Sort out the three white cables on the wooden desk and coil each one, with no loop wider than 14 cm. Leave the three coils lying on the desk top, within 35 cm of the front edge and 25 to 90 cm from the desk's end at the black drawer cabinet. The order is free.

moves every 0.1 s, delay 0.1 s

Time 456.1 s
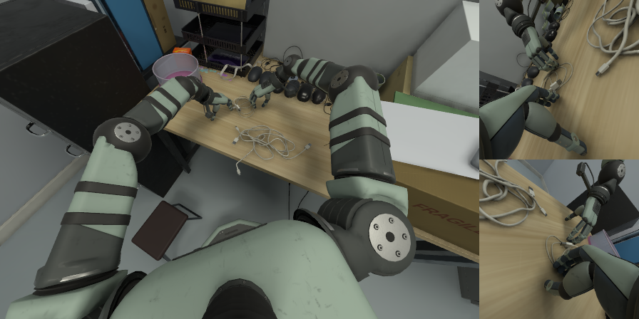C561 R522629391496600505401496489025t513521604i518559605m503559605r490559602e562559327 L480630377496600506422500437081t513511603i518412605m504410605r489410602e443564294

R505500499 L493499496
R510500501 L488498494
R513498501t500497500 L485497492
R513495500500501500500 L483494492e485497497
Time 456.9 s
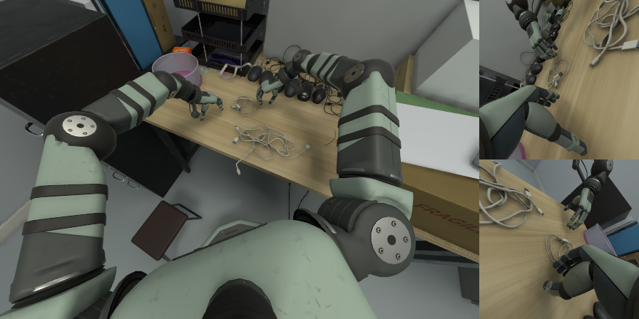C561 R530623391496600503400496505027t513519604i518559605m503558605r490559602e568552324 L468623371496600506422501437081t513511603i518412605m504410605r489410602e428555289

R505473492498518500500t500501500 L486485491
R505476493498517500500
R503484496498511500500
hold
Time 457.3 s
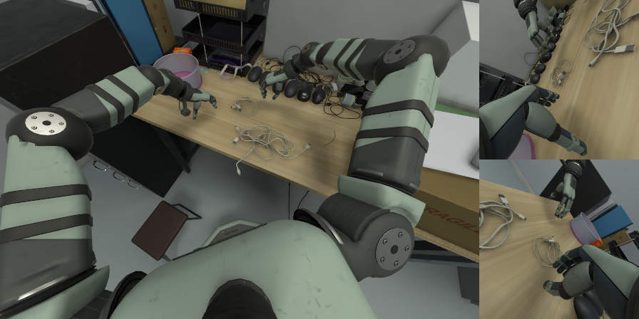C561 R532614389496600501404496527026t513520604i518559605m503558605r490559602e574541318 L464619370496600506422501437081t513511603i518412605m504410605r489410602e424552288

hold
hold
hold
R500499498 Li499499500m500506500r500502500
Li498499499m500528495r500517501
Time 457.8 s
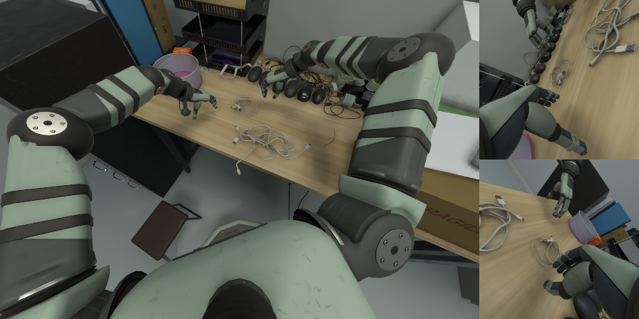C561 R532614389496600501404496527026t513520604i518559605m503558605r490559602e573541318 L465620369496600505422500437081t513511603i518412605m504410605r489410602e424552288

Li496499499m501548477r501544490
Li496499499m501545463r502553465
Lm503526466r502539456
Lm502508479r501515464
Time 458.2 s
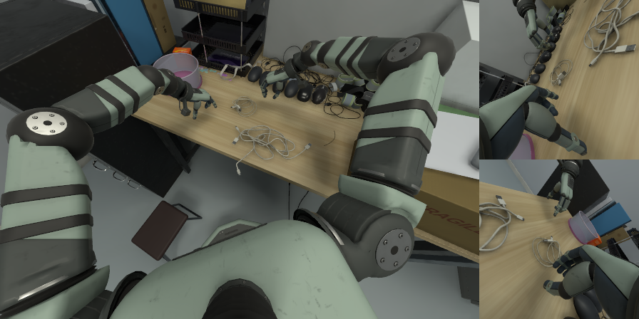C561 R532614388496600501404496527026t513520604i518559605m503558605r490559602e573541318 L464620369496600506422500437063t513510603i514411604m505460578r491460583e424552288

Lm500502491r501502483
Lm500501495r500500493
hold
hold
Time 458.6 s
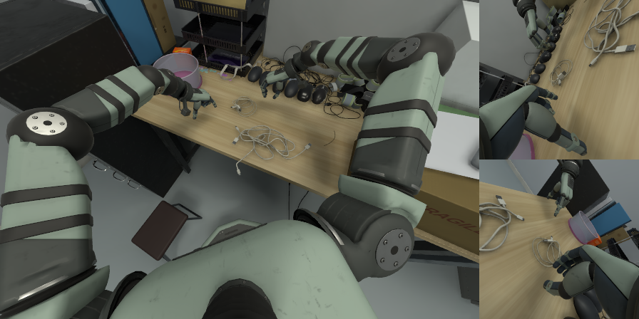C561 R532614389496600501404496527026t513520604i518559605m503558605r490559602e573541318 L464620369496600506422500437061t513511603i513411603m505463564r492467556e424552288

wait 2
Rt499496501i499505501m500496497r500499500
Rt499486502i498515502m501485487r500488494
Rt499476500i496524500m501478471r501478479
Rt500474498i496523498m501484467r502476463
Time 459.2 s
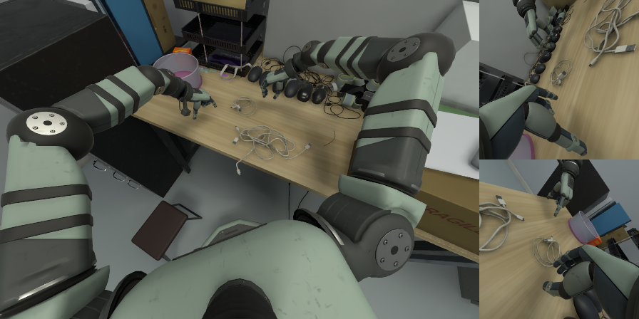C561 R532614389496600501404496527033t512513606i516568607m504549598r490553599e573541318 L465620369496600506422500437061t512511603i513411603m505464563r491467555e424552288

Rt501481497i497517496m501493471r501486461
hold
Rm501499493r501500491
Rm500500497r501500496
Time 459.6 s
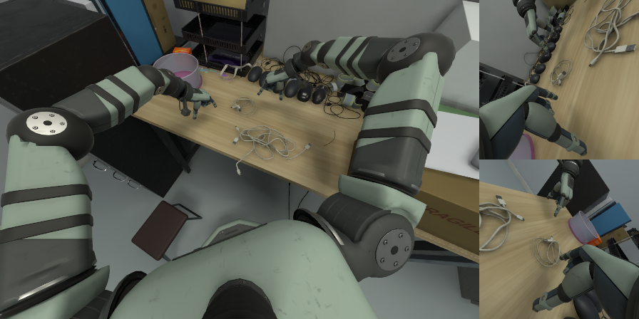C561 R532614389496600501404496527059t513491603i513586605m505537565r491533558e573541318 L465620369496600506422500437061t512511603i513411603m505464563r491467555e424552288

Rt500499500i500503499
Rm500500499
hold
hold
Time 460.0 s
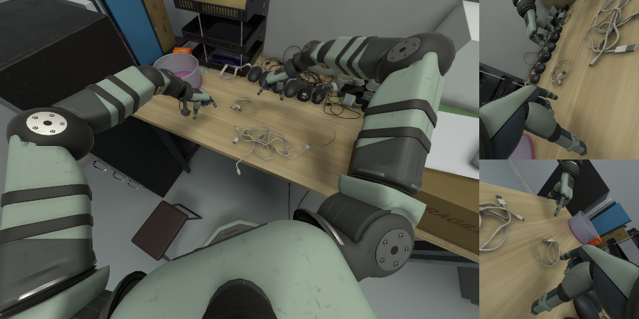C561 R532614389496600501404496527061t513489603i513588604m505537562r492533555e573541318 L465620369496600506422500437061t512511603i513411603m505464563r491467555e424552288

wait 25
R502498496i500499500 L502499498i500502501
R512496486501499499500t500503501i500496501 L513499495498495497500t500496501i500510499
R522495475501498499500t500507501i500493500 L525499492497489493500t500493501i500513495
R528495468500498500500t500509499i500492495 L532498490497487491500t500491499i500514490
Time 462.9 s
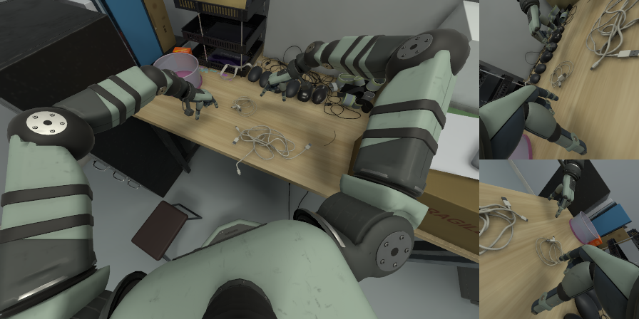C561 R537613383497600501404497526055t513492604i513583606m505537562r492533555e578537314 L470620368500600503427502431053t513507604i513421603m505464563r491467555e425552288

R528496467500498500500t500511494i500491490 L532498490497487490500t500490494i500511488
R527497468500496500500t500511489i500491487 L532499491496487490500t500489489i500510492e502510503
R526499468500495500500t500511488i500491490e521494480 L532500492496487491500t500489488i500510496
R525501467499494500500t500510491i500491495e519495480 L534501493496487491500t500490491i501510499
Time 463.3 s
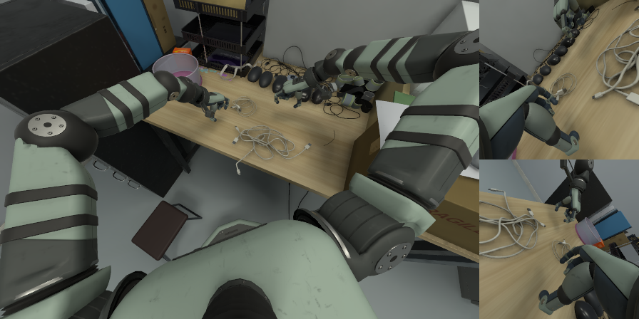C561 R549613370496600501402496521034t513506595i513570593m505537562r492533555e588532304 L485619365514599499443507418032t513494595i513434592m505464563r491467555e425555289

R525503466499493499500t500510495i501490498e516495481 L535502493496487491500t501490495i501505500
R525503465500493499500t501510498e513494481 L536503494495487490500t501490498i501505500
R523502468500494500500t501505499i501495499 L537505496495487491500t501495499i501504500
R514501480500496500500i500495500 L537506497495487491500t500498500i500503500
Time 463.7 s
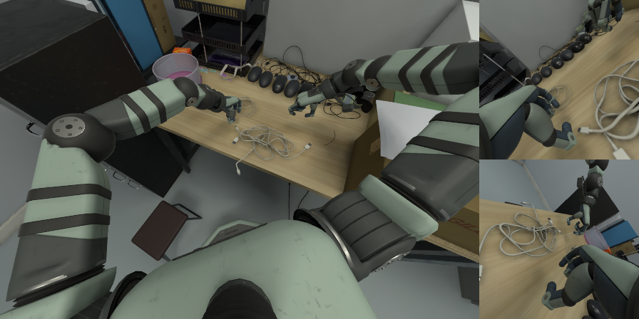C561 R559614356496600501401496512019t514517591i514560591m505537562r492533555e594529295 L501621363528596496461507408018t514483590i514442592m505464563r491467555e432559292

R505500492i500497500 L536506498495488491500
Rt500501500 L531509498496490492500t500498500
Rt500503500i500499500 L528511499498491494500t501496500
R499499499t500504500 L525512499499492496500t500499500i500501500
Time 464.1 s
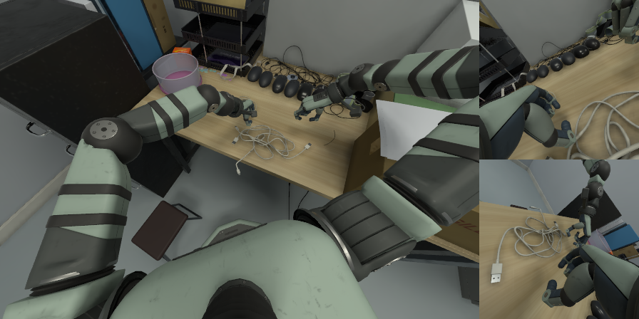C561 R560614354496600501401496510016t514519590i514557591m505537562r492533555e595528294 L515624362539592495477505403015t514481590i514443592m505464563r491467555e441564294

Rt500501500i501497500 L522511499499494496500t500498499i501504499m500500499
Ri500499500 L513507499t500499500i500501500
Rt499500500 L503502499500498499500i500501500
Rt500502500i499501500 Lt500499500i499498500
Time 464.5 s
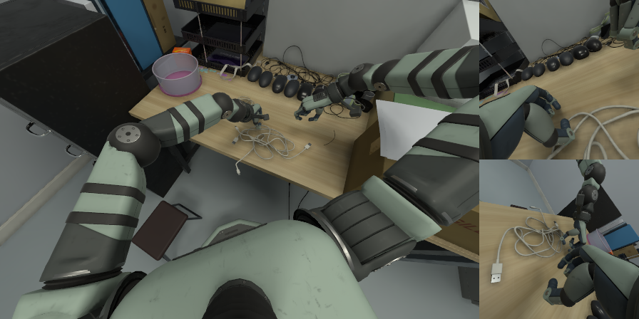C561 R560614354496600501401496510014t514520590i514556591m505537562r492533555e594528294 L521628363542590497483504402013t514479590i515445591m505464562r491467555e446568294

Ri500501500 Lt500499500m500500501
Li500499500
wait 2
L500499500
hold
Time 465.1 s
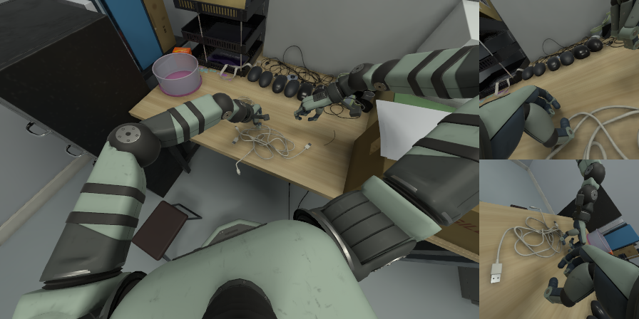C561 R560614354496600501401496510012t514522590i514557592m505537562r492533555e594528294 L521628363543590497483504401012t514478590i514443591m505464563r491467555e446568294

hold
hold
L499504498t500497500i500503500
L499508498499500500500t500498500i500502500m500500499
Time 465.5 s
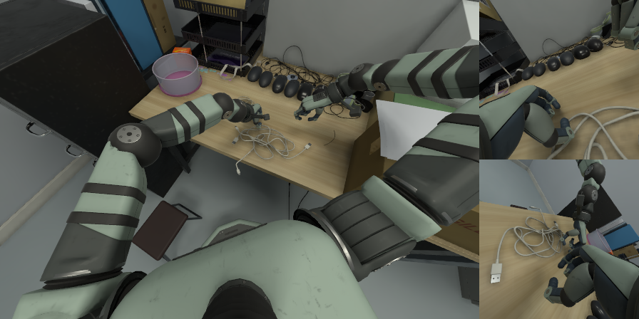C561 R560614354496600501401496510012t514522590i514557592m505537562r492533555e594528294 L522628363543590497483504401012t514478590i514443591m505464563r491467555e446568294

L499510498t501495499i501504499m500500498r500499499
L499508498t500499500i500502500m500499500r500499500
L499508498500499500500i500502499
L499507499t500497499i500504499m500500499r500500499
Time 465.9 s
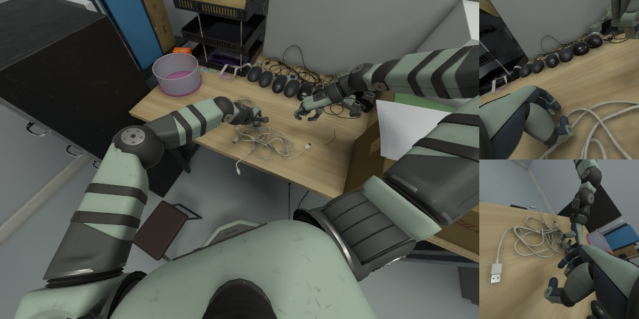C561 R560614354496600501401496510012t514522590i514557592m505537562r492533555e594528294 L521632363542590496483503401007t515475590i515447591m505463562r491466555e447570294

Lt500499500i500500501m500500501r500501501
Li500502500m500501500r500501500
L500501499t500500501i500498501m500500501r500500501
Li500499500
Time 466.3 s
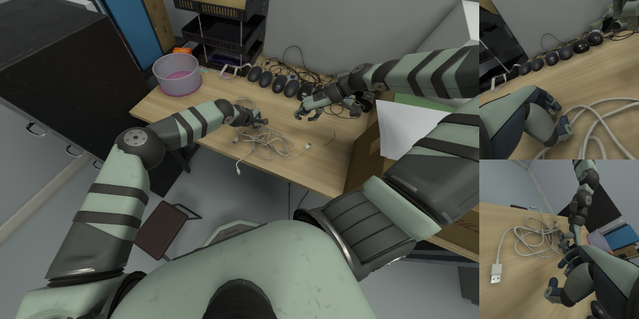C561 R560614354496600501401496510012t514522590i514557592m505537562r492533555e594528294 L521633363543590496484503401007t515475590i515448591m505464562r491466555e447571294

Lt500499500i500501500
L500501499t499495500i500505500
L500502499
Lt500495500i501505500
Lt500501500i501505500
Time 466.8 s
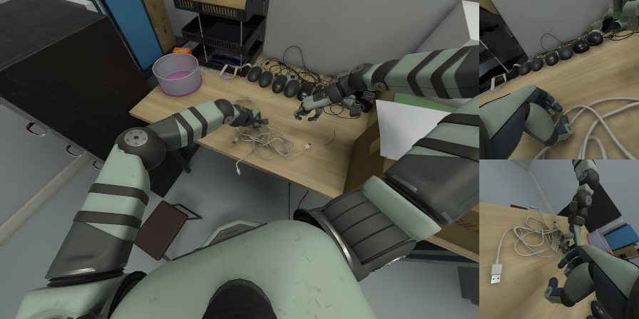C561 R560614355496600501401496510012t514522590i514557592m505537562r492533555e595528295 L521633363543590496484503401003t515473591i515452592m505464562r491466555e447571295

Li501505500
Li500505500
L500502498i500505499
L500501498i500505498
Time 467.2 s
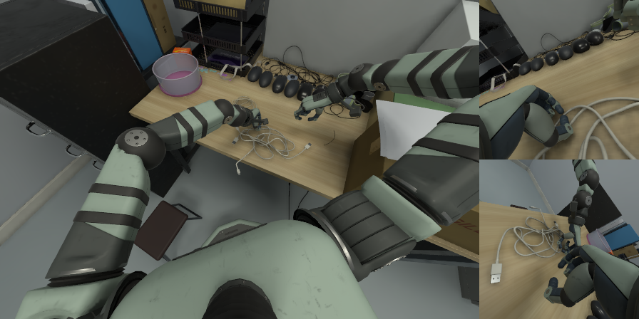C561 R560614354496600501401496510012t514522590i514557592m505537562r492533555e595528294 L521634363543590496484503401001t516474590i516457592m505464562r491466555e447571294

L499496498t499498500i500501499
L499490498t500493498i501504497m500500499r500500499
L499486498t501488496i502508495m500500497r500500497
L498486498t501486494i502511493
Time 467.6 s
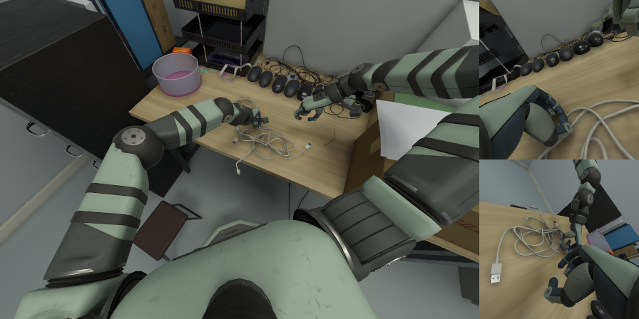C561 R560614354496600501401496510012t514522590i514557592m505537562r492533555e594528294 L521630363542590496484503401000t515470589i517461590m505463561r491466554e446569294

L498490499t501488494i502510493m500500497
Lt501487494i502511492m500500497r500500498
Lt500491496i501505496r500500498
Lt500497499i500500499m500500497r500500498
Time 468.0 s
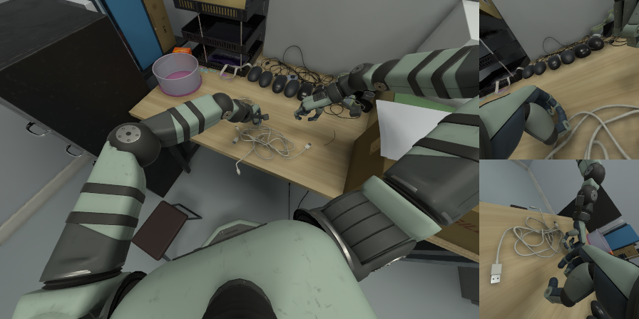C561 R560614354496600501401496510012t514522590i514557592m505537562r492533555e594528294 L521628363542590496484503401000t515468590i517460591m505463557r491466551e446567294

L500500498t500499499i500499499r500500498
L501501498500502499500t500501499i500496500m500500501r501500500
L503502499500503498500t500505500i499491501m500500504r500500503
L504504499500502498500t500507501i499488501r500500505
L503505499499501498500i499490501m500500505
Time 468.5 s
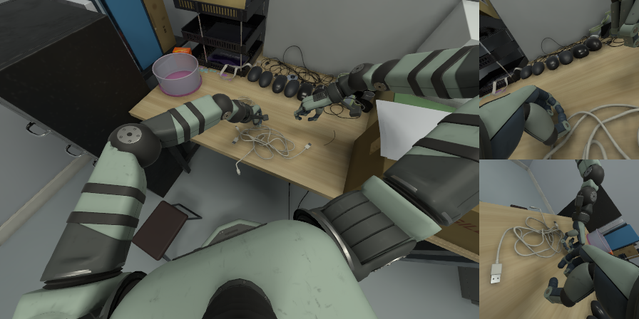C561 R560614354496600501401496510012t514522590i514557592m505537562r492533555e594528294 L522629363544590495482503402000t515470589i516454591m505464558r492466552e446569294

L502505499i499494501
L501505499t500501500i499498500r500500501e504509500
L500506499i499500500
L499506499t500499500
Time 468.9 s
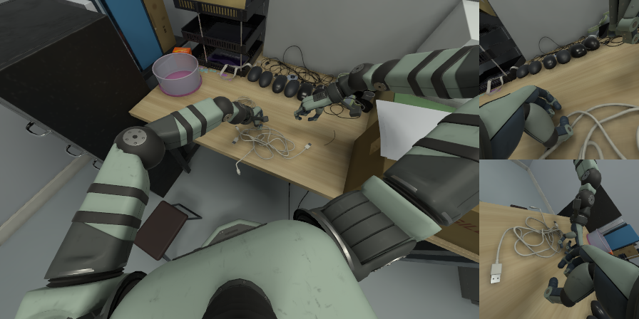C561 R560614354496600501401496510012t514522590i514557592m505537562r492533555e594528294 L523632363545589494481503402008t515475590i515446592m505464562r492466555e447572294

L500504498501501500500
hold
L500500498500500500500
hold
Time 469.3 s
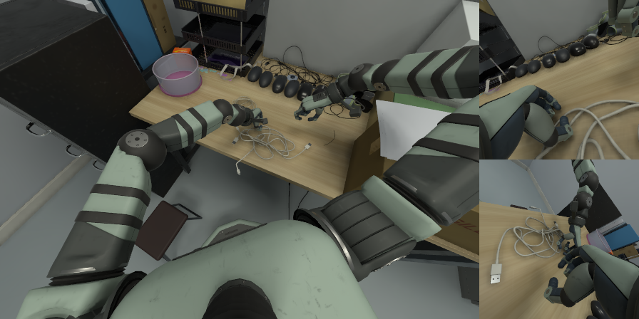C561 R560614354496600501401496510012t514522590i514557592m505537562r492533555e595528294 L523633363545589494481503402007t515475590i515447592m505464562r492466555e447572294

Lt500499500i500502500
Lt500496500i501505500
hold
Li501505500
Li501505500
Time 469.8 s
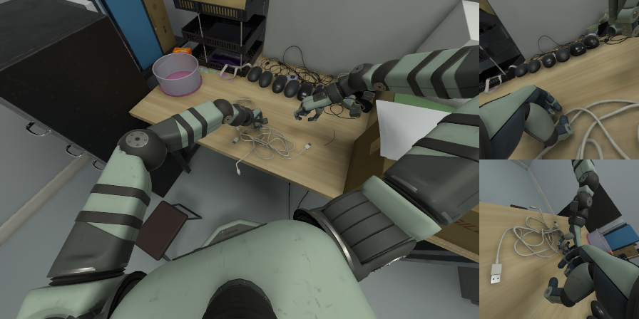C561 R560614354496600501401496510012t514522590i514557592m505537562r492533555e595528294 L523633363545589494481503402003t515472591i515451592m505464562r492466555e447572294

Lt499497500i500505500
Li500505500
Lt499496500i500505499
Lt500495500i501505499
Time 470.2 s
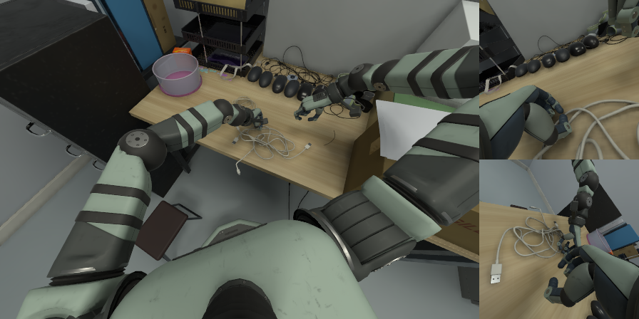C561 R560614354496600501401496510012t514522590i514557592m505537562r492533555e594528294 L523633363545589494481503402000t515471591i516456592m505464562r492466555e447572294

Lt500495499i501504498
Lt500495499
Lt500496498i500503498
Lt501491495i502508495m500500498r500500498
